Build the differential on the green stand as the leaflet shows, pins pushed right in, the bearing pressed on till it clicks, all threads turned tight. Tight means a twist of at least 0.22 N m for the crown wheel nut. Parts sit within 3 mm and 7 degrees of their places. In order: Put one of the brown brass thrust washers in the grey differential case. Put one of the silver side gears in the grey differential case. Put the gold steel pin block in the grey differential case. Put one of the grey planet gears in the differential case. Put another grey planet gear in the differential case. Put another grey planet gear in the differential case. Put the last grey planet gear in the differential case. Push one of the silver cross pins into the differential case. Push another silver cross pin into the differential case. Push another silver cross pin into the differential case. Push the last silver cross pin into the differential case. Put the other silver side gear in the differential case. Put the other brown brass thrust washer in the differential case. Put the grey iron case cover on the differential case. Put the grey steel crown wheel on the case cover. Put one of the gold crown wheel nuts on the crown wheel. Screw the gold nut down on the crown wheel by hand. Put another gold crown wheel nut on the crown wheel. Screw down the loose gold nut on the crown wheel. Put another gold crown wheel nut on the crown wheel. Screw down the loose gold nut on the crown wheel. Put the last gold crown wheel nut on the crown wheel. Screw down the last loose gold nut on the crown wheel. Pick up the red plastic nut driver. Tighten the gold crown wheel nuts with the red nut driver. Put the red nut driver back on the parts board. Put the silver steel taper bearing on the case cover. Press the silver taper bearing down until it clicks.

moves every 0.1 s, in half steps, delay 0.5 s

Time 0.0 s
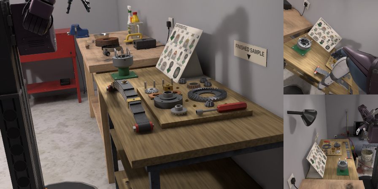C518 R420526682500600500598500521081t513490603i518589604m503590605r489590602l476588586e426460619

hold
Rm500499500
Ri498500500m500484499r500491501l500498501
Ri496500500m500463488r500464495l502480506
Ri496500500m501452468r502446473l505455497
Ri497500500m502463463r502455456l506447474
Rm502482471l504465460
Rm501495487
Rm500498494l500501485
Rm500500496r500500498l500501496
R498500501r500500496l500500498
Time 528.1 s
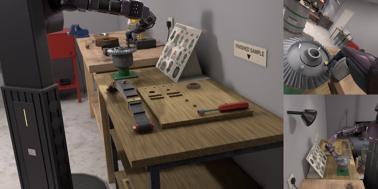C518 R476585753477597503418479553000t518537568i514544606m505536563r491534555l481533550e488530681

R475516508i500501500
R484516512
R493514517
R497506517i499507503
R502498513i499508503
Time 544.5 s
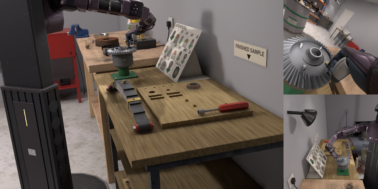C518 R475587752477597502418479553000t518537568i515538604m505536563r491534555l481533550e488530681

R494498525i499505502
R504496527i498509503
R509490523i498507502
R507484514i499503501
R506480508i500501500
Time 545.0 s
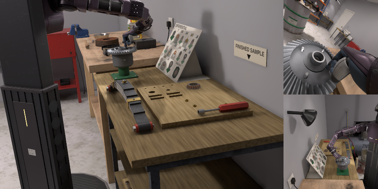C518 R470587752477597502418480553000t517536568i516534602m505536563r491534555l481533550e488530680

R505482506i500501500
R503488505i500499500
Ri500498500
Ri500499500
hold
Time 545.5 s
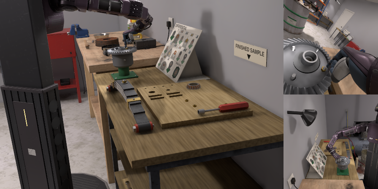C518 R472584756477597502418479553000t518537568i514541605m505536563r491534555l481533550e487530683

hold
hold
hold
hold
Rt500501502i500503501
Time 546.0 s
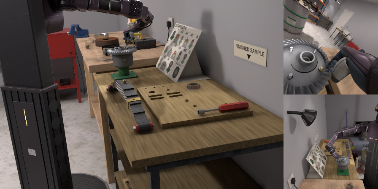C518 R472583757477597502418479553000t518537568i514540605m505536563r491534555l481533550e487529684

Rt499499514i498514503
Rt497484532i498528504
Rt496464534i498537500
Rt496455522i500535497l501500500
Rt498465507
hold
Rt500485497i500509498
Rt500491497i500507498
Rt500493497
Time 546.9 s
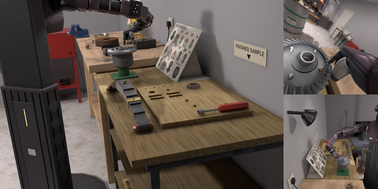C518 R472583757477597502418479553023t514517602i512568608m505536563r491534555l481533550e487529684

hold
R498492496500504500500t500509502i499491499
R505478491499510498500t501517499i500489496
R517466481498520496500t500520493i500488493
R530462470497534495500t500516488i500488487e522464436
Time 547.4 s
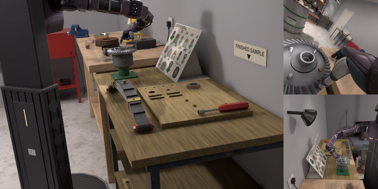C518 R472583757477597502418480553062t513487602i513588604m505536563r491534555l482533550e487529684

R541468460495546494500t500511489i501489490
R546482453494552492500t501509494i501489494
R548494452493554490500t501512498i501490499
R550498452491554491500t500507499i500495500
R551498453492554493500t500503499i500495500
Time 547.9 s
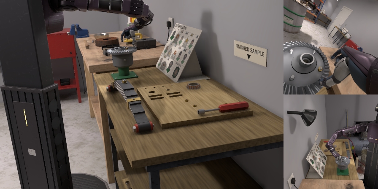C518 R474579755479598503421481559044t513500601i513577601m505536563r491534555l482533550e489527680

R549500454494554492500
R549506454493554490500
R549514454493554490500t500501500
R543538460492550493500t500502501i500499500
R534570468495538494500t500503500
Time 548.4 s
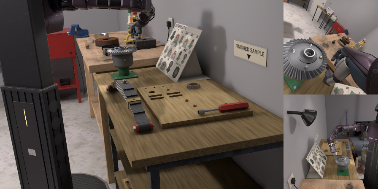C518 R488575743489599504458491591018t514518591i514561592m505536563r491534555l482533550e493518656

R524594480496526495500t500501500i500498500
R514598487496518497500t501503499i501495499m501500498r500500498l500500498e502520523
R507582492498510496500t500501500i500499500m501500500r501500500l501500500
R503558496498506496500t501501500i500501500r500500501
R500536496499504498500m500500501r500500501l500500501
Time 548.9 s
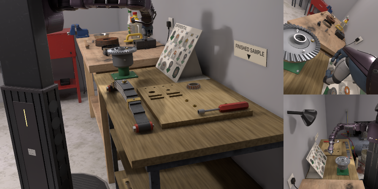C518 R501581731497600502503498600016t513518591i514558592m505536563r491534555l482533550e491517646

hold
hold
R496498502
hold
B499499497
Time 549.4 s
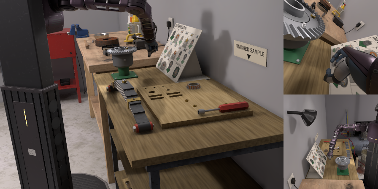C518 R505601729500600500515500599013t514521590i514557591m506536562r492534555l483533550e492522651

B498497489
B496494477
B494491463
B492488451
B491485441
B489483434
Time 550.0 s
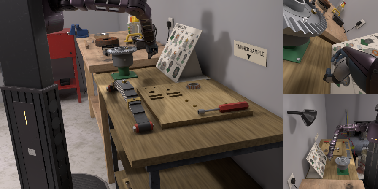C518 R505602728500600500516500599013t515521590i514558592m505536562r492534555l482533550e492522649

B488481427
B487481422
B486480419
B486480419
B487480422
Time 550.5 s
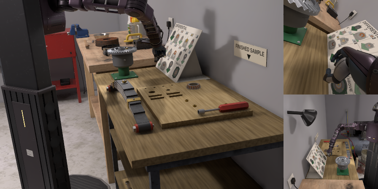C518 R517602699500600500531500595013t515521590i514558592m505536562r492534555l482533550e491522621

B488482426
B489483432
B490485440
B492488451
B493490461
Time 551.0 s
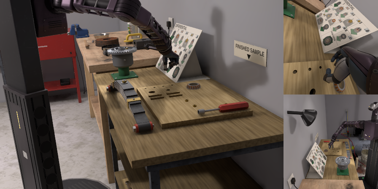C518 R527602646500600500557500582013t515521590i514558592m505536562r492534555l482533550e480522578

B496493474
B498497487
hold
hold
hold
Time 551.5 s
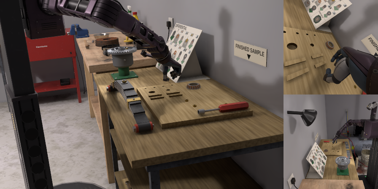C518 R524602604500600500573500568013t515521590i514558592m505536562r492534555l482533550e464522550

hold
hold
hold
hold
R510506502
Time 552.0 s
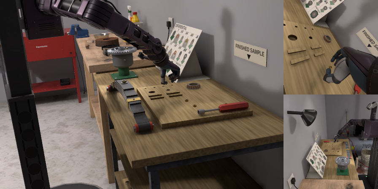C518 R522602598500600500575500566013t515521590i514558592m505536562r492534555l482533550e462522547

R525514501
R543524502
R555530500
R560530500
R555528500
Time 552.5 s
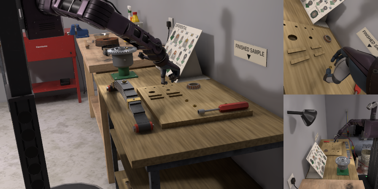C518 R522602598500600500575500566013t515521590i514558592m505536562r492534555l482533550e463522548

R542522500
R527516500
R512506501
hold
R498498501
